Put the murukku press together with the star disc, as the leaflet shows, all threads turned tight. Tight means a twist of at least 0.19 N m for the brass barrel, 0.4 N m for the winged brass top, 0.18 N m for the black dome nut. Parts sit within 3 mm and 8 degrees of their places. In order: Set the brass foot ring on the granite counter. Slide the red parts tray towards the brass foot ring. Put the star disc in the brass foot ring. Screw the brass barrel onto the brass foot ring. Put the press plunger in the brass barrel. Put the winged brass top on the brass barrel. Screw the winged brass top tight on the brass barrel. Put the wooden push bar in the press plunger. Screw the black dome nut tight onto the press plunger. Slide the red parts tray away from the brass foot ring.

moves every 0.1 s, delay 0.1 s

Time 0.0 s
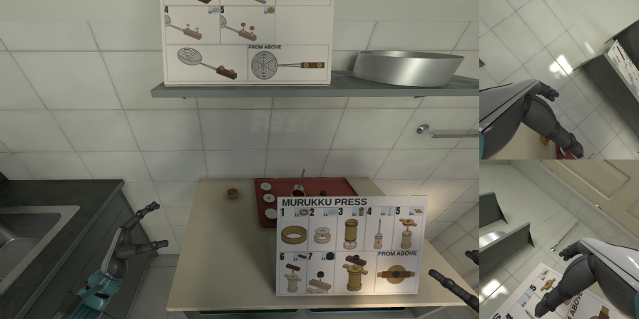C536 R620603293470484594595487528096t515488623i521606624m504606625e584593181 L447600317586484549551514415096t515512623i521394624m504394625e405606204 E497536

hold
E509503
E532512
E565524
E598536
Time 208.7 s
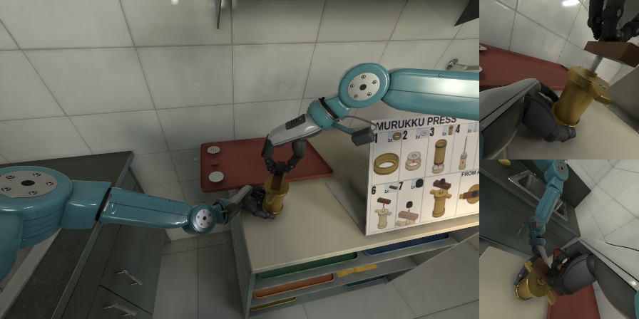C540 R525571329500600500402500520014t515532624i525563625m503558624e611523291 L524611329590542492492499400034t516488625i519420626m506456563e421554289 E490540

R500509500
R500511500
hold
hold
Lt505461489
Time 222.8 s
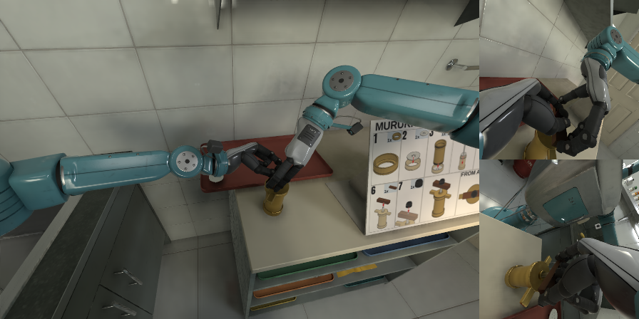C540 R527576329468593519450500414080t516500626i525591628m505598625e605533298 L525573329588534467465500406008t515469624i515437625m506456566e412548286 E490540

L500500503500511500500
L500500501500508500500
Rt497531500i497496500m502477498 Lm500499499
hold
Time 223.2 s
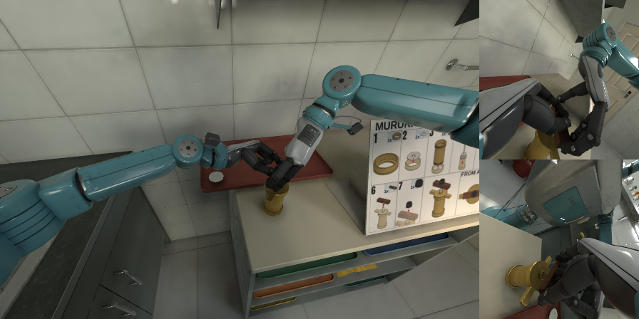C540 R527576329468593519449500414080t517500626i525591628m504598625e605533298 L525573329582535455452500412008t516470624i515438625m507456563e416558286 E490540

hold
L500500501500504500500
L501500501500508500500
L501500501499508500500
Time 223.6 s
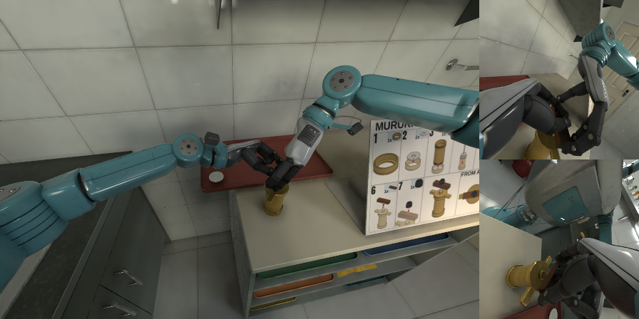C540 R527576329468593519449500414080t517500626i524591628m504599625e606533298 L525573329582535454451500413008t516470624i515438625m507456563e417559286 E490540

Rt496530500m503477499 L500500501500506500500
L500499500500504500500
hold
Rt495530500m503476498
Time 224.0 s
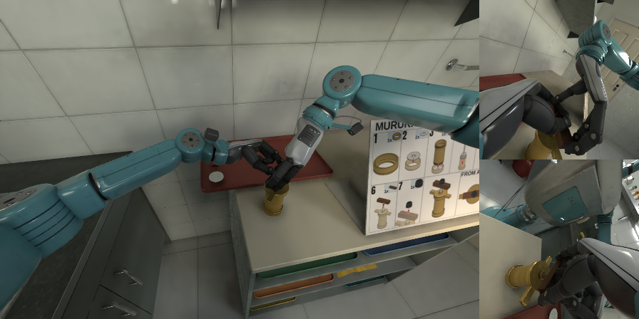C540 R527576329468593519449500414080t516500626i524591628m505599626e606533298 L525573329577534446442500418009t516470625i515438625m507455563e421561287 E490540

L500500500
hold
L500500501500502500500
L501500501500506500500
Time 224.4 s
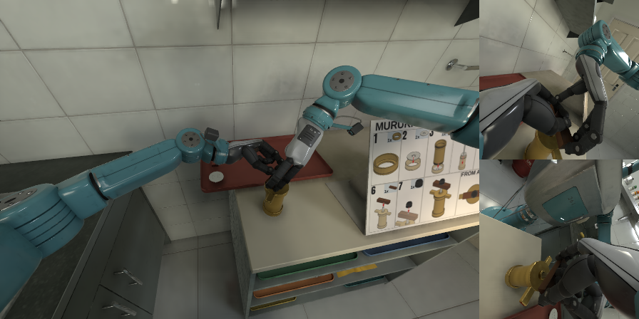C540 R527576329468593519449500414080t516500626i524591628m505599626e606533298 L525573329577534446442500418009t516470625i515438625m507455563e421561287 E490540

L501500501500508500500
L501500501500507500500
L500499500500505500500
L500499500
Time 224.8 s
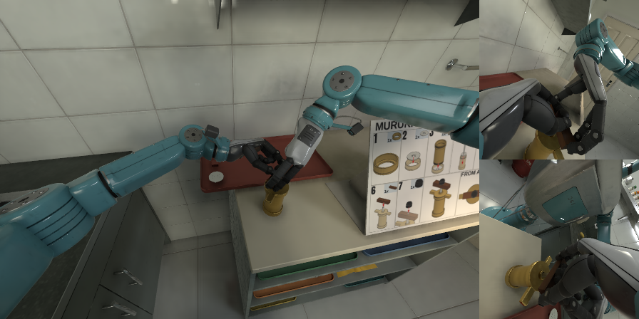C540 R527576329468593519449500414080t516500626i524591628m505599626e606533298 L525573330572534440436501423009t516471625i515439625m507455563e425562288 E490540

hold
hold
Lt501482495i503516495
Rt495530500i497496501m503476498 Lt501500500i500501500
Lt500501500i500499500
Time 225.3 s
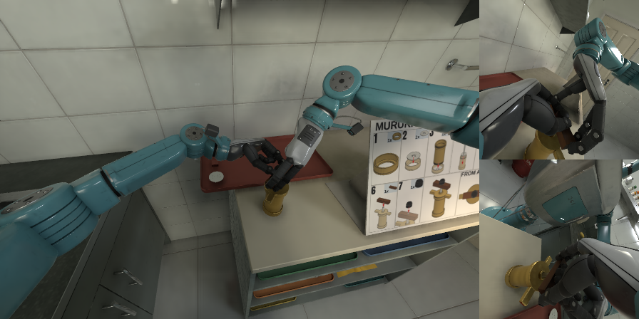C540 R527576329468593519449500414080t515500626i524591628m505599626e606533298 L525573330571534439434501424009t516471625i515438625m507455563e426562288 E490540

Lt500500499i500498500
L500500500t500500499i500498500
Lt500501500i500497500
Rt499530500m503475498 Lt500507499i500491500m500500503
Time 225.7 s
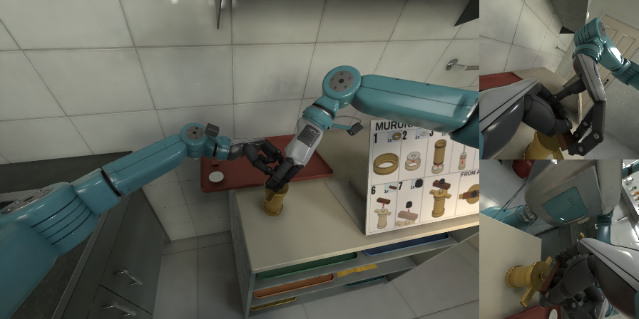C540 R526576328468593519449500414080t512500626i525591628m506599626e605533298 L525573329571534438434501425014t516474625i515436625m507455563e426562288 E490540

Lt500511499i500488500m500502507
Lt500509499i500491500m500502508
Rt501530500i496496500 Lt500503500m500500506
Li500497500m500499505
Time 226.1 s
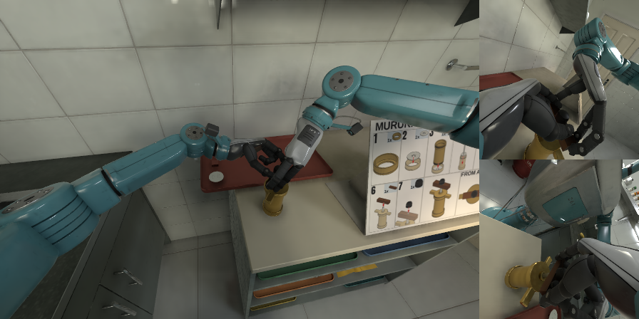C540 R526576328468593519449500414080t512500626i525591628m506599626e605533298 L525573330571534438434501425026t516482624i515427625m507457568e426562288 E490540

hold
hold
Li499498500
L495498504i499497501
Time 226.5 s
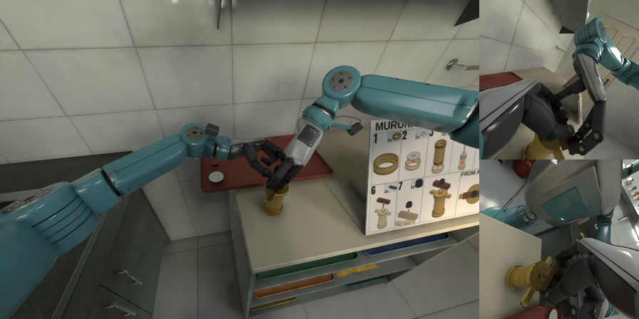C540 R527576329468593519449500414080t514500626i525591628m506599626e605533298 L525573330571534438434501425028t516483624i515425625m507456574e426562288 E490540

Rt501530500i495496500 L486494512
L478491517500498500500i500499500e494490502
L475490516500496500500i500502499
L473491514500494500500
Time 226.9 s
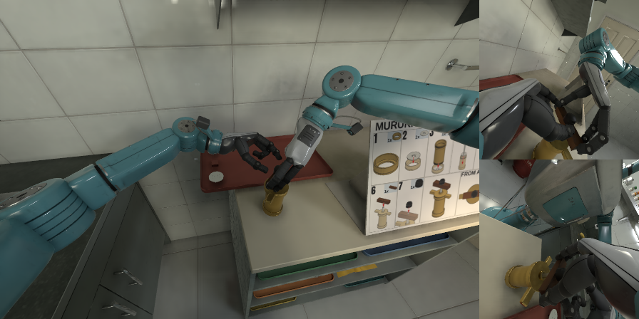C540 R526576328468593519449500414080t514501626i525591628m506599626e605533298 L519570334572534440435501424029t516483624i515422626m507456574e425560288 E490540

L473491513500493500500i500501500
L473491513499492500500
Rt502530500 L472491513500491500500
L478494510500493500500
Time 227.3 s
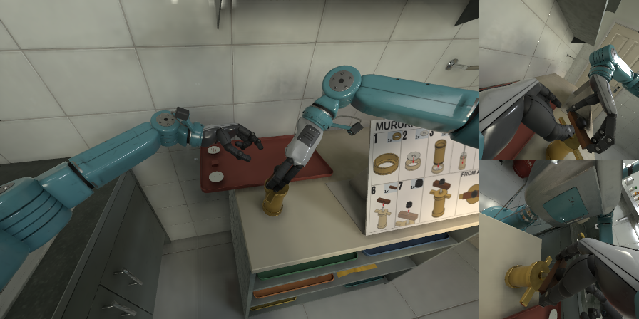C540 R526576328468593519449500414080t514501626i525591628m506599626e605533298 L507567340578534447444500417028t516483624i515424625m507456574e417558286 E490540

L489497505
hold
hold
hold
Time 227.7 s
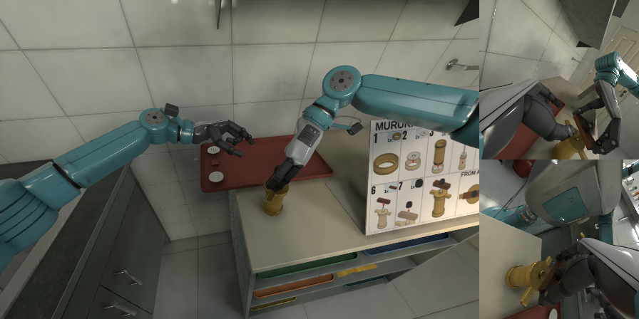C540 R526576329468593519449500414080t516501626i525591628m506599626e605532298 L503565342580534451448500415028t516483624i515424625m507456574e413557285 E490540

R499501500500494500500
R500501501500489500500
R500501501500490500500
R499500500500493500500
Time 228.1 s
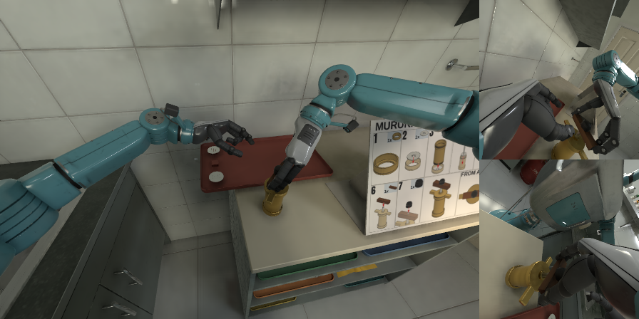C540 R527576329466593516458500409080t516501626i524591628m506599626e604533300 L503565342580534451448500415028t516483624i515424625m507456574e413557285 E490540

R500500500500496500500
hold
hold
hold
Lt499502501i501495501m499500504
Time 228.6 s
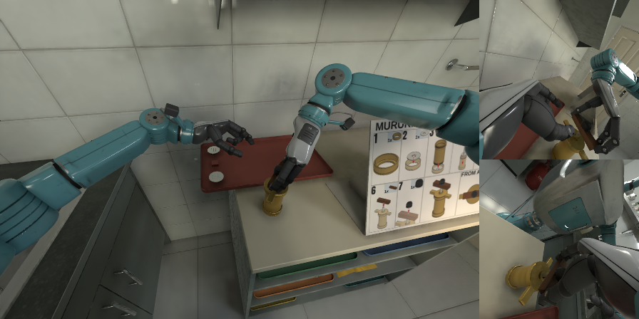C540 R526576329466593514462500407080t516501626i524591628m506599626e602533301 L503565342580534451448500415028t516483624i515424625m507456574e413557285 E490540

Lt499511502i503486502m498495523
Lt500521501i505478501m498472544
Lt500524498i506479498m501448543
Lt500517497i504487498m503448525
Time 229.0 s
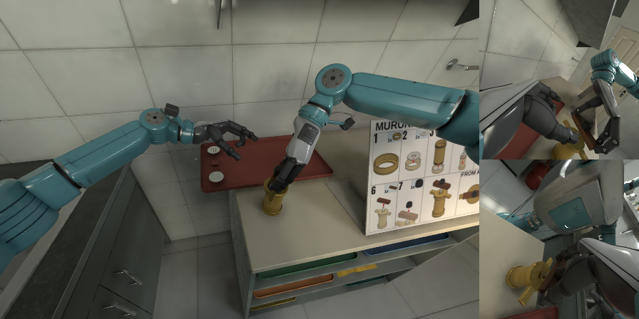C540 R526576329466593514462500407080t516501626i524591628m506599626e602533301 L503565342580534451448500415062t515500626i519404627m506442611e413557285 E490540

Rt499529500i495495501m502474498 Li504493498m501464506
Lm500483500
hold
Rt500522501i497497500m502480499 L498501501502501501500t500498501i500502501m500504500
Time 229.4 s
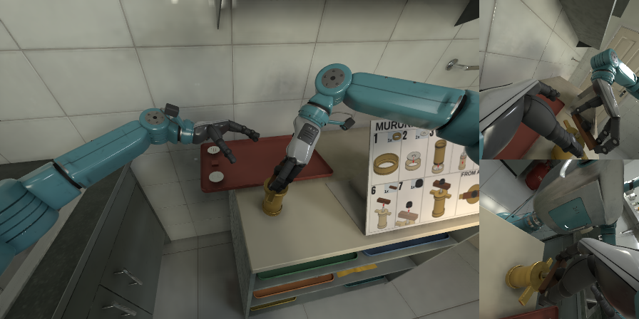C540 R526576329466593514462500407080t515501626i524591628m506599626e602533301 L503565342580534451448500415096t515512623i524396625m507395625e413557285 E490540

Rt500507501i499499500m501493500 L491505506510504507500t500492501i500508500m500511500
Rt500499500i500501500m500501500 L484509511518508513500t500489501i500511500m500512500
Rt500499500i500502500 L480511514523511516500t500487501i500510500m500512500e511482507
Rt500499500i500502500m500502500 L480512513524511516500i500510500m500512500e510482507
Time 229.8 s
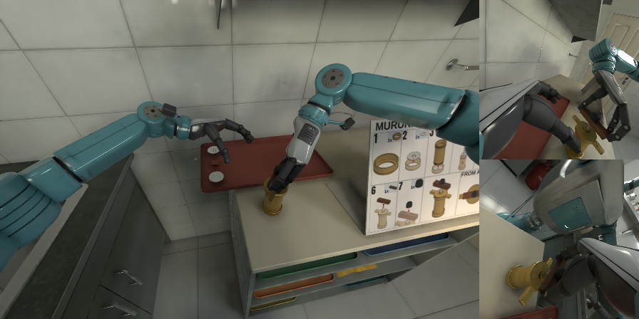C540 R527576329466593514462500407084t515498626i524592628m506601626e602533301 L498569345571552453441508420083t515504624i524407625m506406625e415555286 E490540

Rt500499500i500502499m500502500 L479512513524511516500i500511500m500512500
R499498500t500498499m501503500 L480512512524511517500t500497498i500510500m500512500
R500485500 L480513513525511517500t500493499i500511500m500512500
R500469498t500499500i500504499m500501500e499484498 L480513512525511517500t500490500i500506500m500505500
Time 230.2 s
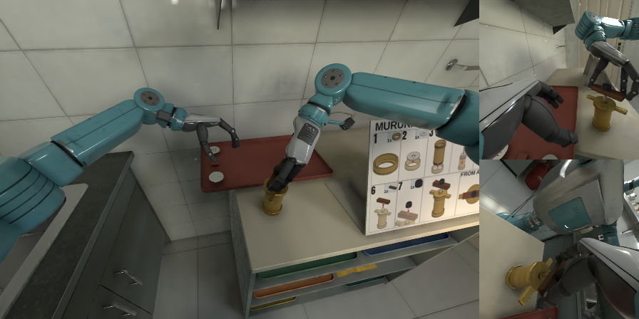C540 R526575329466593514462500407086t516496625i524591628m506604626e602533301 L489575351549581467426518435059t515495625i524419626m506421625e419549288 E490540

R502461494502501499500 L480513511524511517500t500489500i500505500m500504500
R504462489505502498500t500497499i500508498m500502500 L480513511524511517500t500489500i500504500
R506465484507504497500t500496499i500511497 L480515511524511516500t501494499i500506499m500506499
R507466481508505496500t500494499i500512497 L479515511524511516500t501500500i500502500m500501500e487496496
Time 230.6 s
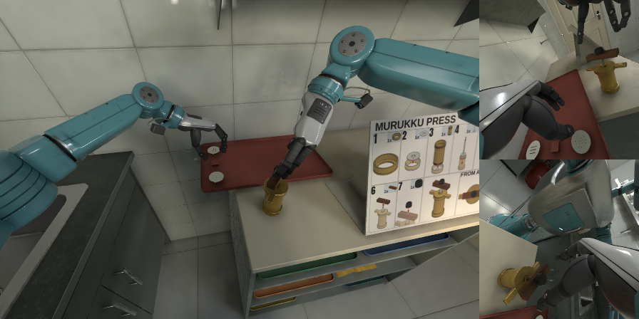C540 R528560326468593520460506408090t515494625i524593628m506605626e603526299 L480582357523597493412518455040t515482624i524427626m506427625e418546288 E490540

R507466479509505496500i500511497 L479515511524511516500t500501500
R508467478509504496500t500497499 L479515511524511517500t500488498i500505499m500504499
R508468478509504496500e509481484 L480517510524511517500t500498500i500499500m500499500
R508468479509505496500e507480484 L481516510522510515500t500500501i500498500
